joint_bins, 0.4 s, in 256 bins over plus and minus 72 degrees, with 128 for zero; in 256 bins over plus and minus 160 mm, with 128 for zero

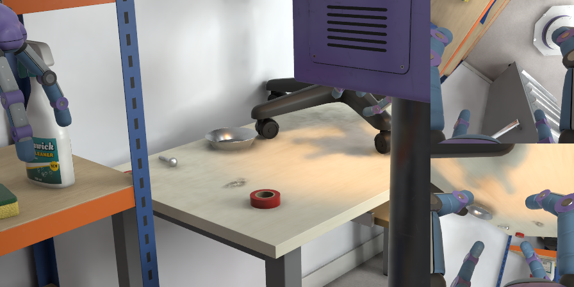R joints -25 87 100 -83 36 64, 567 -506 163, 54 32 -78, -26 94 21, 118, tips 0 -74 179, 63 0 179, 0 63 179, -63 0 179. L joints -18 129 122 -83 64 -77, 444 406 293, 0 0 -100, 0 -100 0, 195, tips 0 110 179, 110 0 179, 0 -110 179, -110 0 179. Camera -427 732 528, 74 -61 -29, -65 -76 -6

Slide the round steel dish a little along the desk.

121 114 128 160 96 84 108 128 140 128 116 128 128 128 116 128 140 128 128 128 128 128 128 128 128 255 128 128 128 128 128 128 128 128 128 128 128 128
